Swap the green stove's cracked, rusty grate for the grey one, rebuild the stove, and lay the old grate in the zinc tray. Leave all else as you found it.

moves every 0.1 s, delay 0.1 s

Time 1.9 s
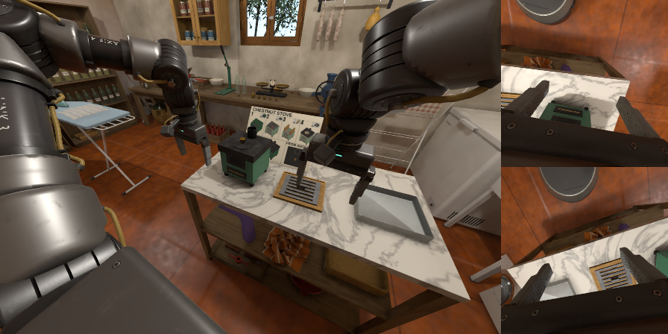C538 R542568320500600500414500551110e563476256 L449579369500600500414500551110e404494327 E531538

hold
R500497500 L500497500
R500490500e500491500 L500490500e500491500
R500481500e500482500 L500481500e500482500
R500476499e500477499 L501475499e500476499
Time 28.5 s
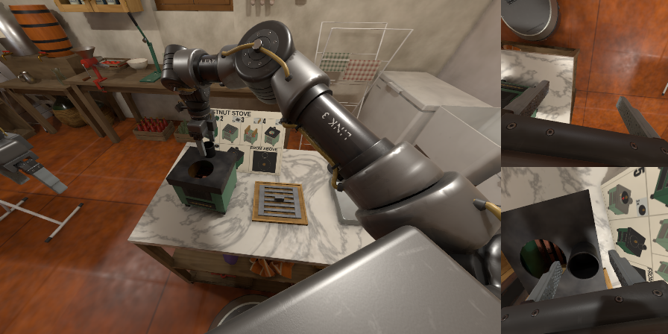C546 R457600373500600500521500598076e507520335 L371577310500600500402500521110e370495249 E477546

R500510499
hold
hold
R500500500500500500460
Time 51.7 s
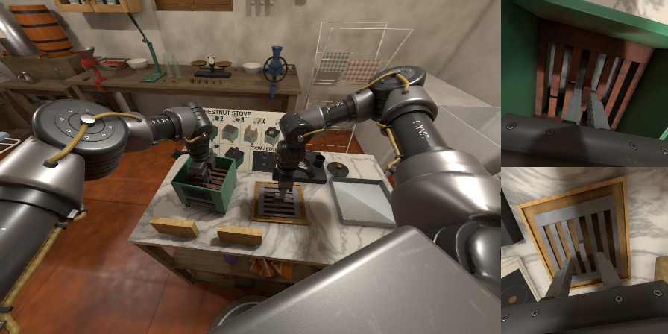C546 R529636350500600499494499400040e582536351 L453628358500600500520500598012e432537302 E477546

hold
hold
hold
hold
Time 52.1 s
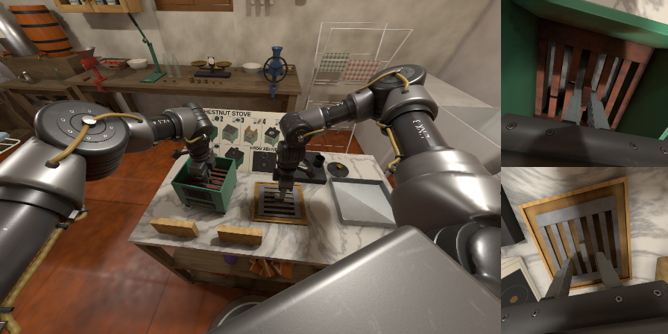C546 R529636350500600500494500400040e582536351 L454628358500600500520500598012e432537302 E477546

R499501499
hold
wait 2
R499508501
R499517502
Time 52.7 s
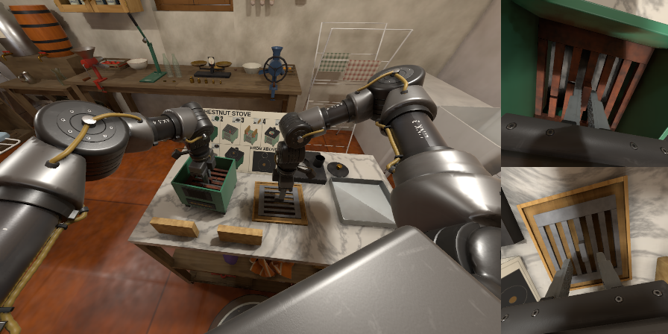C546 R529636350500600500494500400040e581536351 L454628358500600500520500598012e432537302 E477546

R499525502
R500527500
R500524500
R500517500
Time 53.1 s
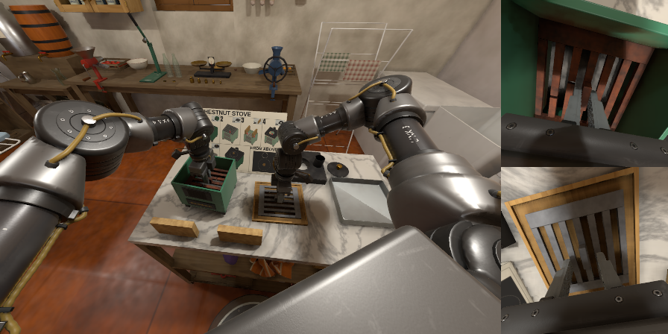C546 R528645350500600500494500400040e580543352 L454627358500600500521500598012e432536302 E477546

R500509500501500500500
hold
hold
R500500500500500500460
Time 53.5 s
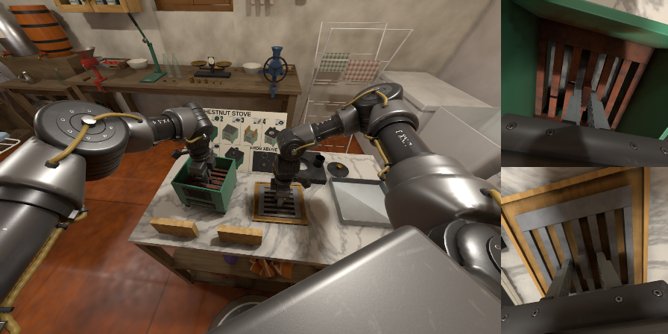C546 R528650350500600500494500400040e579546352 L454628358500600500521500598012e432537302 E477546

hold
hold
hold
hold
